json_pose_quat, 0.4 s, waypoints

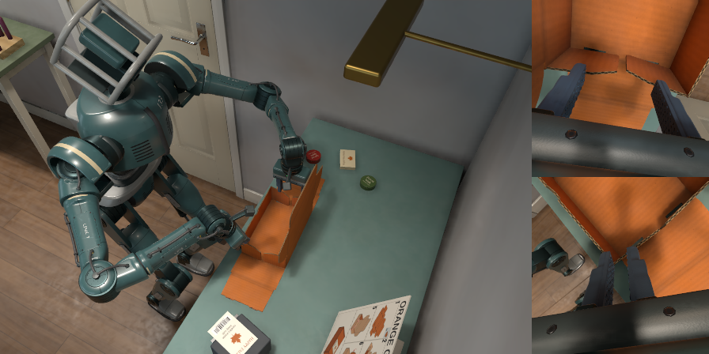R 452 -78 910, 15 41 -90, 90 -44 -5, 16. L 500 159 882, 2 0 -100, -100 -4 -2, 71. Base. Camera 867 -659 2061, -31 55 -78, 89 46 -3
{"right": {"position": [0.452, -0.078, 0.910], "rotation": [0.139, -0.829, -0.511, -0.178], "gripper": 0.016}, "left": {"position": [0.500, 0.159, 0.882], "rotation": [0.004, -0.722, 0.692, -0.007], "gripper": 0.071}, "base": [0.000, 0.000, 0.000]}

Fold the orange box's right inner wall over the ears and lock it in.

{"right": {"position": [0.477, -0.148, 0.903], "rotation": [0.091, -0.930, -0.334, -0.127], "gripper": 0.010}, "left": {"position": [0.499, 0.159, 0.869], "rotation": [0.001, -0.719, 0.695, -0.001], "gripper": 0.072}}
